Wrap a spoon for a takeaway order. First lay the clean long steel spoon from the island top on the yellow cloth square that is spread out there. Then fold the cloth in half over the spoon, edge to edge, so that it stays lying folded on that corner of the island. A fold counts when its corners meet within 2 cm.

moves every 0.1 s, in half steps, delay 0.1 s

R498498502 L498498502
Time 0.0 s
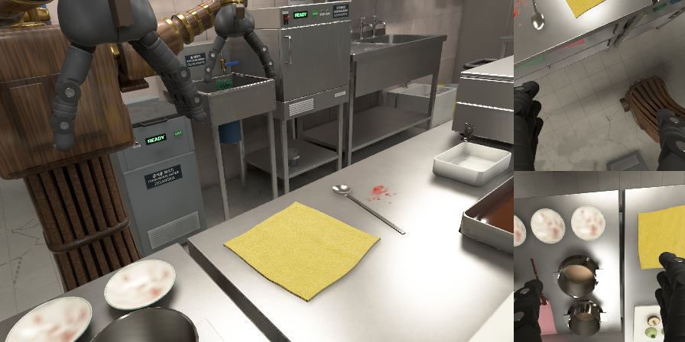C525 R461527349500600500580500559126t500425645i523574647m500574647r477574647e391492393 L486535462502597476401498485126t500576645i523426647m500426647r477426647e480495560

L500500500i500498499r500498499
Li500490495r500490495
Li500486493r500486493
Li500480489r500480489
Li500485491r500485491
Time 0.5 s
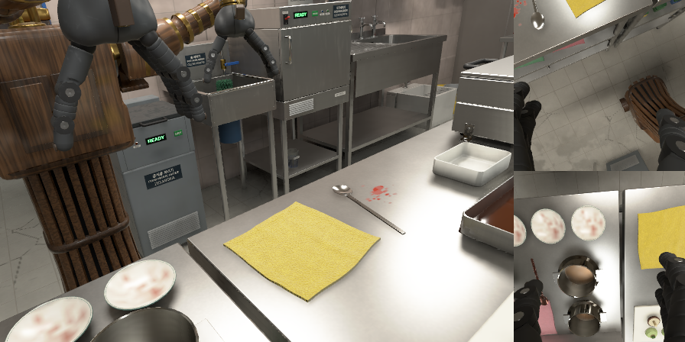C525 R461527349500600500580500559126t500425645i523574647m500574647r477574647e391490393 L486535462502597476401498485126t500576645i523415641m500426647r477415641e480494560

Li500487491r500487491
Li500492493r500492493
hold
Lt500499500m500501500
L510502494496500499500t500491500m500509500
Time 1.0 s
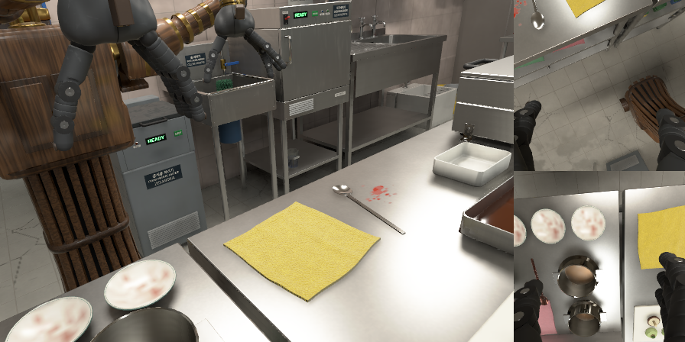C525 R461527349500600500580500559126t500425645i523574647m500574647r477574647e391490393 L486535462502597476401498485126t500576645i523399630m500426647r477399630e480494560

L527508481490500498500t500488500m500512500
L543516470486500497500t500489500m500511500
L555522463482500496500t500491499m500511499
L562524458480498496500t500493500m500511500e546626465
L570526450477496493500t500494500m500511500e534600464
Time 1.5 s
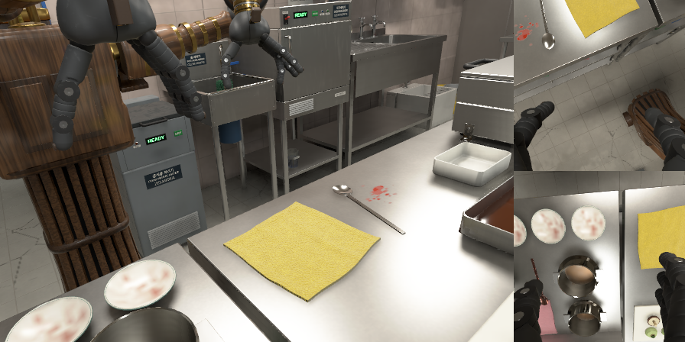C525 R461527349500600500580500559126t500425645i523574647m500574647r477574647e390490393 L497539455504593464401498485101t500561645i523398629m500443647r477398629e487509557

L571530446477496491500t500494500m500512499e522586466
L558526451481496492500t500493499m500512495
R498498500 L549520455483494492500t500492500m500512490
L548520457485494493500t500491500m500513486
L558526449483494492500t500491498m500511489
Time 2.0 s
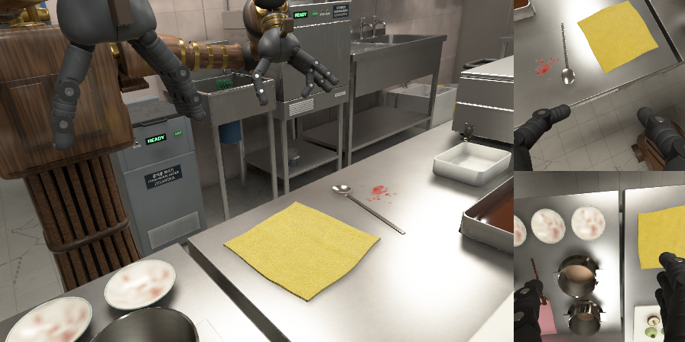C525 R461527349500600500580500559126t500425645i523574647m500574647r477574647e390490393 L514546441511585448402501481072t500552645i523398629m500463639r477398629e494537546

L568530439482490490500t500491495m500510494
L571534436484488488500t500491491m500508498
L572536434486488487500t500490488
L569542435488486487500t500488488
L562552440488484487500t500490492
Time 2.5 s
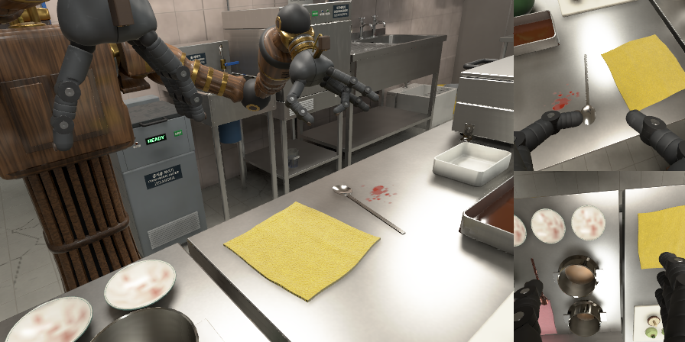C525 R461527349500600500580500559126t500425645i523574647m500574647r477574647e391490393 L533555423523575438404506472043t500536635i523398629m500476631r477398629e493562524

L552568450492486488500t500492496
L541580462494488489500t500494499
L527584477t500505504m500503499
R500498502 L514580491499496496500t500497501m500501500
R498500498 L505566495
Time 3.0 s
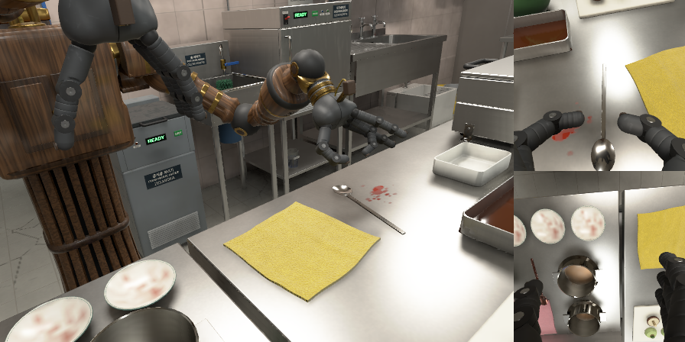C525 R461527350500600500580500559126t500425645i523574647m500574647r477574647e391491393 L545577413535569437408512462033t500529631i523398629m500478630r477398629e484580511

L499548496m500499500
L498524500
Lt500499499
L500498502
hold
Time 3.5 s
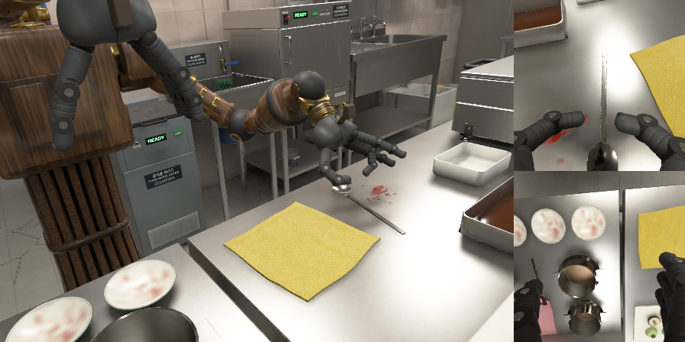C525 R461527349500600500581500559126t500425645i523574647m500574647r477574647e391491393 L545584412535569437408512462030t500525629i523398629m500477630r477398629e482582512

hold
L502510498
L504522493498498500500
L502528492
L501528494
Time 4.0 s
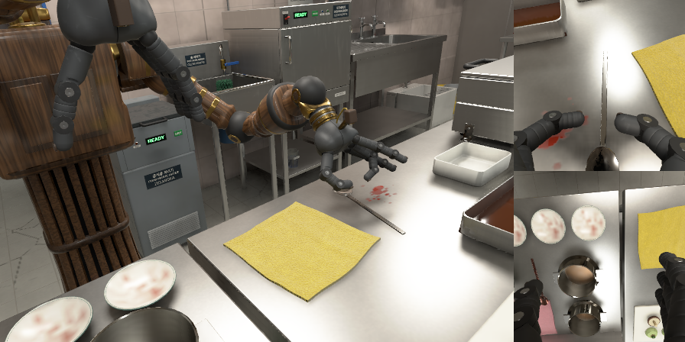C525 R461527349500600500580500559126t500425645i523574647m500574647r477574647e391491393 L546588411536569437409512461030t500525629i523398629m500477630r477398629e480584511

L501522496
L498516498
hold
L500500502
hold
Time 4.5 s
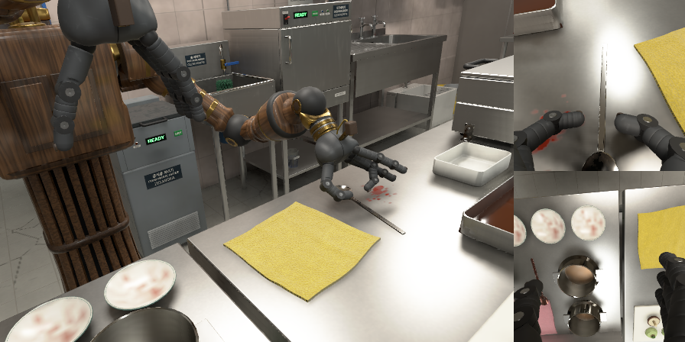C525 R461527349500600500580500559126t500425645i523574647m500574647r477574647e391491393 L546592410536569437409512461030t500525629i523398629m500477630r477398629e479586511

hold
R498498502
L498498500
L500502500
L502504500
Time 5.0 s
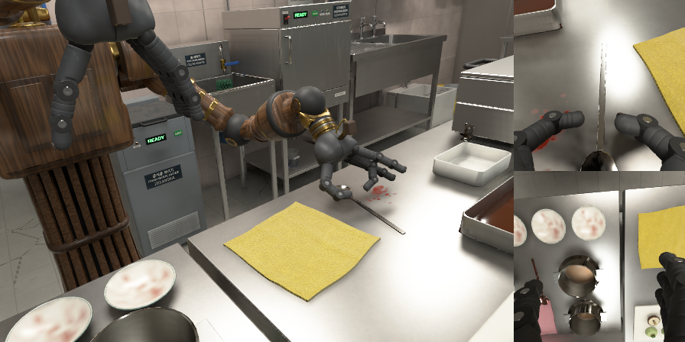C525 R461527349500600500580500559126t500425645i523574647m500574647r477574647e391492393 L545592410536569437409512461030t500525629i523398629m500477630r477398629e479586511

L502506502
L498506502
L498506500502498500500
L498508500
L498510500500500500500
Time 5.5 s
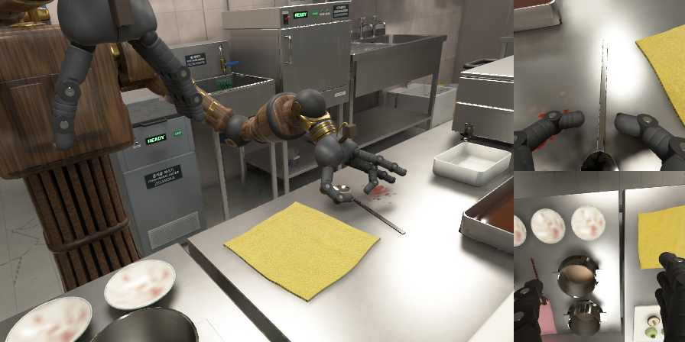C525 R461527349500600500580500559126t500425645i523574647m500574647r477574647e391492393 L546594410536569438409512460030t500525629i523398629m500477630r477398629e478586511

L500510500
L500510500
L500510502
L500514502
L500498500
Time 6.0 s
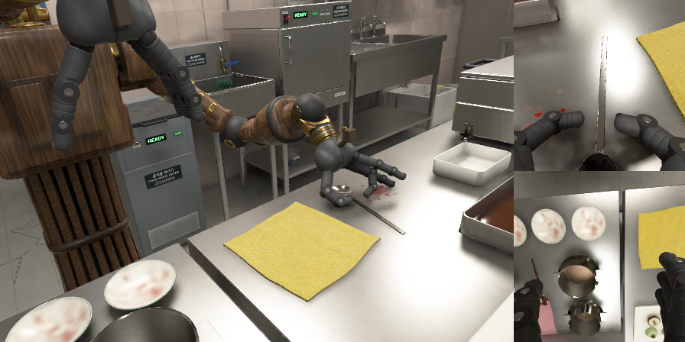C525 R461527349500600500580500559126t500425645i523574647m500574647r477574647e390490393 L546596410536569437409512461029t500524628i523398629m500477630r477398629e477587511

hold
L502500500t500501501
hold
hold
hold
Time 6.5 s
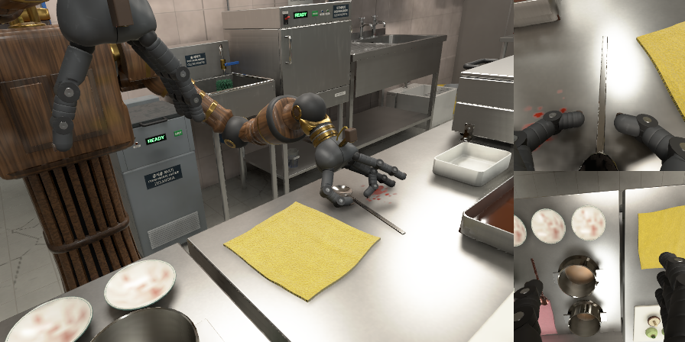C525 R461527349500600500580500559126t500425645i523574647m500574647r477574647e390490393 L546596410536569437409512461029t500524629i523398629m500477630r477398629e477587511

L500502500
L500504502
hold
Lt500501501
L500504500
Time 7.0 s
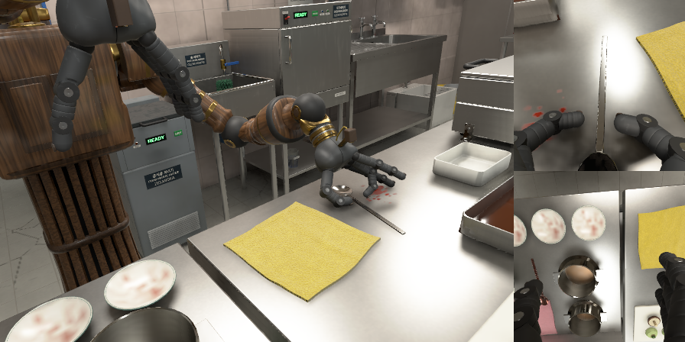C525 R461527349500600500580500559126t500425645i523574647m500574647r477574647e390490393 L546596410536569437409512461029t500524628i523398629m500477630r477398629e477587511

hold
Lt500497501m500504500
Lt500496500m500505500
R500500500 L502504502t500496500m500505500
R500500498 L500504498t500496500m500505500
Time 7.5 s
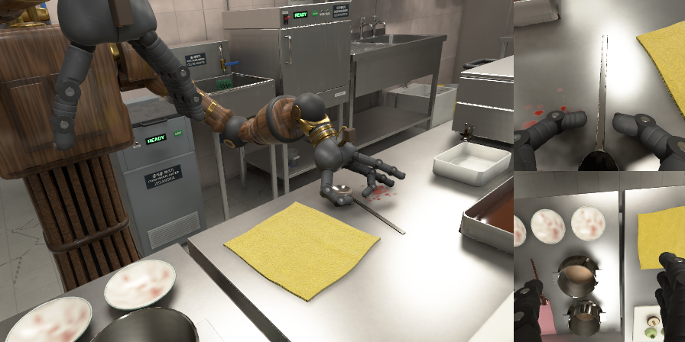C525 R461527349500600500580500560126t500425645i523574647m500574647r477574647e391490393 L546596410536569437409512460023t500522629i523398629m500481630r477398629e477587511

L500504498m500505500
Lt500498501m500505500
Lt500497501m500505500
R500500500 Lt500497501m500505500
Lt500496500m500505500
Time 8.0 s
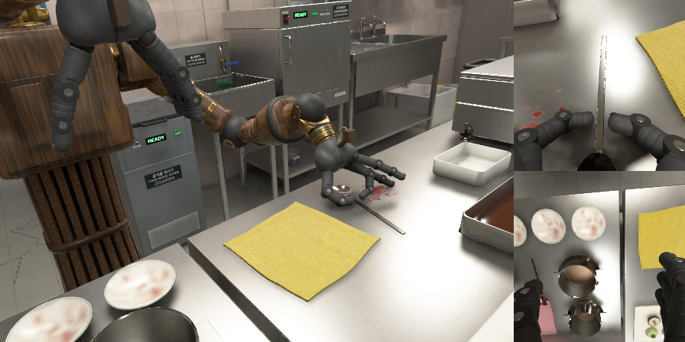C525 R461527349500600500581500559126t500425645i523574647m500574647r477574647e391491393 L545596410536569437409512461012t500517629i523398629m500488631r477398629e477587511

R502498502 L502504502t500496500m500505500
R502500502 Lt500496500m500505500
Lt500496500m500505500
Lt500496500m500503500
L502504500t500499499i500501501m500504497r500501501
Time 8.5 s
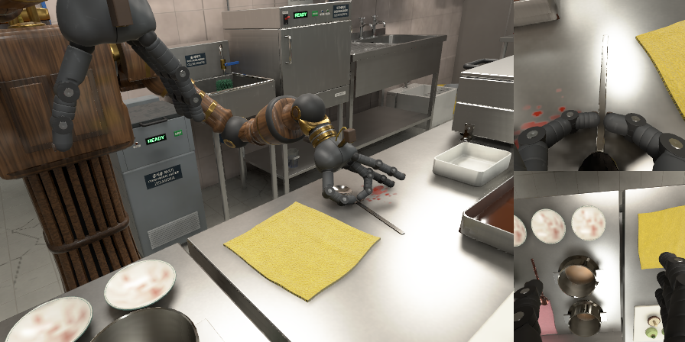C525 R461527349500600500580500559126t500425645i523574647m500574647r477574647e390490393 L545596410536569437409512461003t500513629i523398629m500493632r477398629e477587511

L502506500t500496497i500504504m500509493r500504504
Lt500494495i500506505m500513490r500506505
L502508500t500494496i500506505r500506505
Lt500492496i500506505m500513491r500506505
Li500507505r500506505
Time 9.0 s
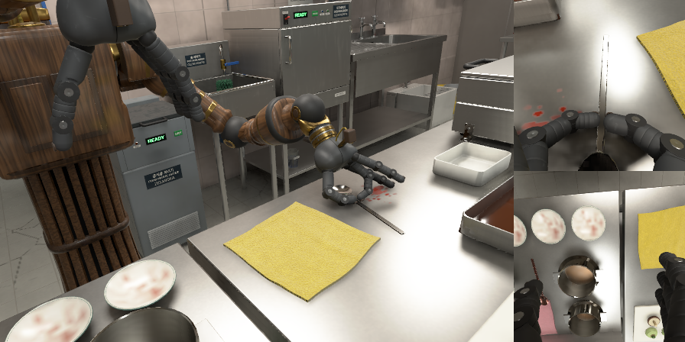C525 R461527349500600500580500559126t500425645i523574647m500574647r477574647e390490393 L546596410537569437409512460002t500513628i523404634m500493631r477399631e477587511

hold
Li500506504r500506505
Li500507504r500506505
L500506500
Li500505503m500514491
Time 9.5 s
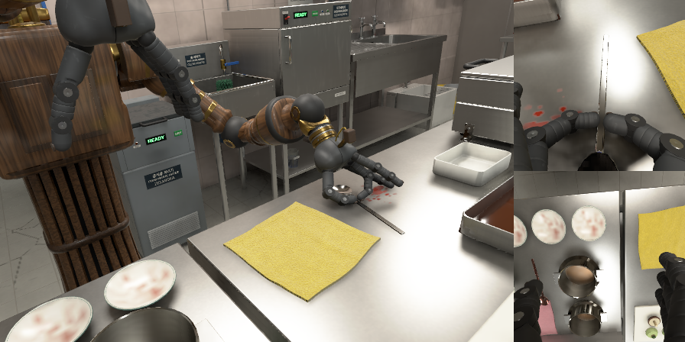C525 R460527349500600500581500559126t500425645i523574647m500574647r477574647e390490393 L546596410537569438409513460002t500513628i523413641m500493631r477400632e477587511

R502500498 L500506498t500493496i500505503r500507505
hold
hold
L498484500500504502500
R502500500 L497468497498508502500
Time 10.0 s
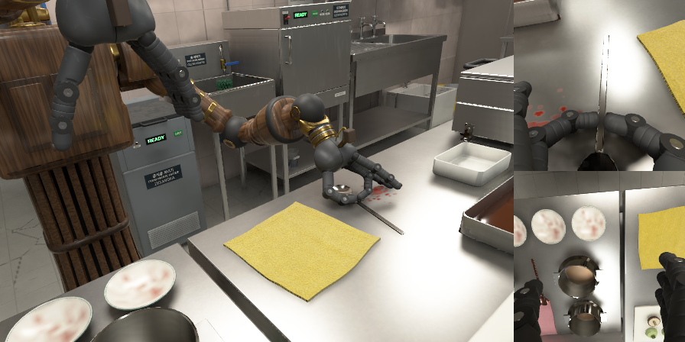C525 R461527349500600500580500559126t500425645i523574647m500574647r477574647e390491393 L546596410537569438409513461002t500513629i523419644m500493631r477402633e477587511

L491454494496516499500r500507505
R498498500 L481450492498526500500t500495498m500510494r500507504
L475456491498532500500t500497499m500507496r500507504
L475466491497536497500i500499499r500507504
L475476491497536497500t500496498r500506504
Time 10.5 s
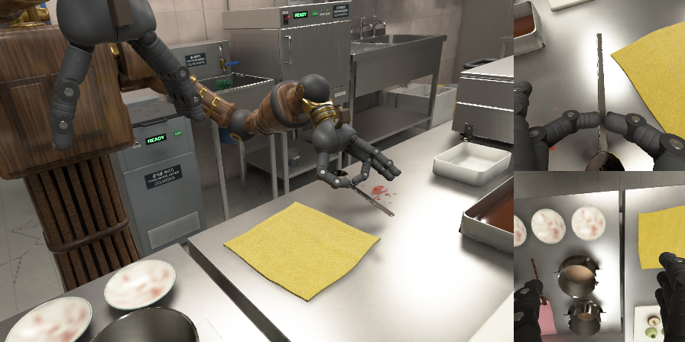C525 R461527349500600500580500559126t500425645i523574647m500574647r477574647e391491393 L541585408523568430403513481002t500514630i523419644m500494631r477413640e482582512

L475482491498536498500t500496497r500506503
L473486490498536498500i500501500
L472488488497536497500t500495497r500503501
L472492488497536497500
L472494488498536498500
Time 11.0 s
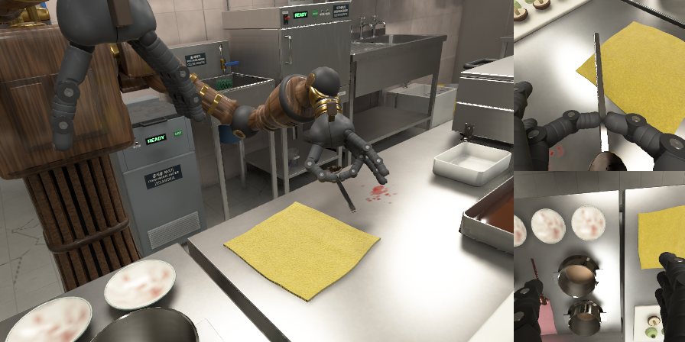C525 R461527349500600500580500559126t500425645i523574647m500574647r477574647e390490393 L533581405499566425402516515002t500514630i523420644m500494631r477420644e484579510

L470498485498536498500i500501500
L467500485498536498500
L467502485498536498500
L465504484498534498500t500494496m500508495r500501501
L461510483498534498500t500493495i500501501m500509494
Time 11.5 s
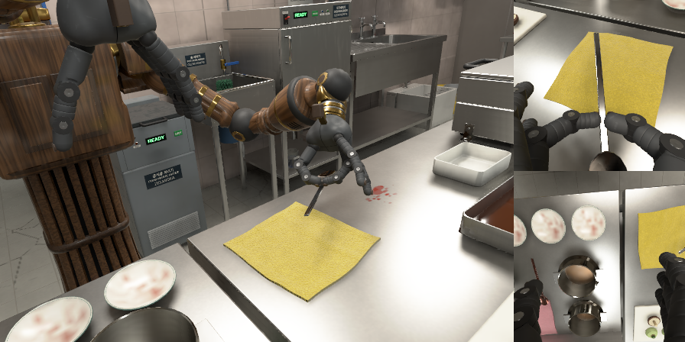C525 R461527349500600500580500559126t500425645i523574647m500574647r477574647e390490393 L524581401475565428414519547002t500514630i523421644m500494631r477420644e485579501

L459514481498536498500t500494496m500508495r500502501
L456518478498534498500m500507496
L451524479498528498500m500508495
L457526482500518498500t500495497m500505497
L466524487500510498500i500499499r500499499
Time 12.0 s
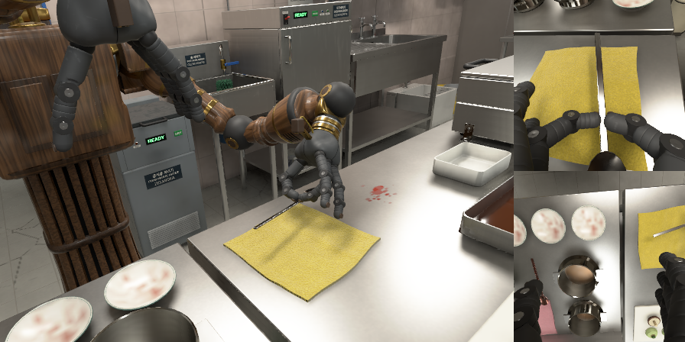C525 R461527349500600500580500559126t500425645i523574647m500574647r477574647e390490393 L512586396456564437432522570002t500514630i523422645m500494631r477422645e481580489

L479514491r500498499
Li500498499
hold
hold
L497508495
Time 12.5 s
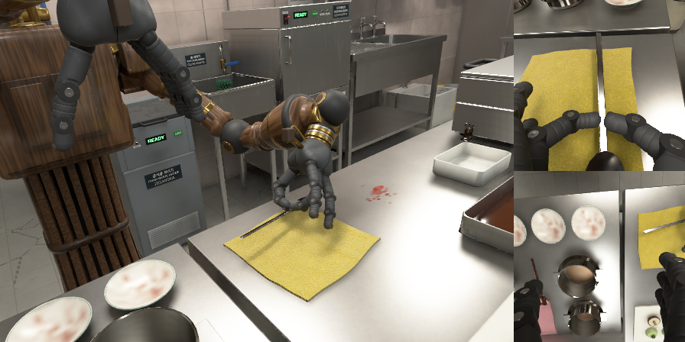C525 R461527349500600500580500559126t500425645i523574647m500574647r477574647e390490393 L508589394455565438434522572002t500514630i523420644m500494631r477421644e479583487

L494516489
L494518489
L498516491500500498500
L499514494
L498510498
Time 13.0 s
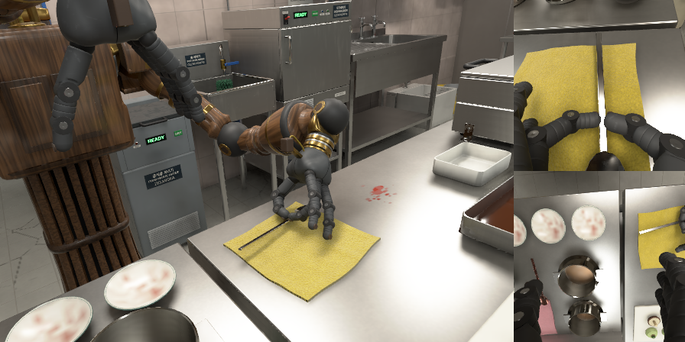C525 R461527349500600500580500559126t500425645i523574647m500574647r477574647e390490393 L507593392455565439434522572002t500514630i523420644m500494631r477421644e477584486

L498506500m500507496r500499500
hold
Lt500495497m500508496r500501500
Lt500494497i500501501m500509495r500502501
Lt500494496m500509494
